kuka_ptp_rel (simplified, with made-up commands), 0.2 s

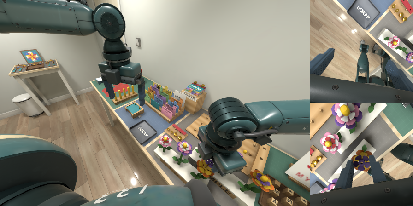R joints 106 27 -99 130 -84 90 -18, 304 -90 204, 9 -16 -98, -86 -51 0, 32. L joints -29 130 51 119 126 -85 54, 353 222 340, 0 0 -100, 0 -100 0, 110. Torso joints 431. Base. Camera 110 29 551, 74 27 -62, 34 -94 0

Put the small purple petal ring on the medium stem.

R: PTP_REL {A1 -0.37, A2 -0.57, A3 -0.25, A4 -0.06, A5 -0.44, A6 -0.21, A7 0.54}
R: GRIP(31.2)
L: PTP_REL {A1 -0.02, A2 -0.02, A3 -0.02, A4 -0.03, A5 -0.02, A6 0.00, A7 -0.05}
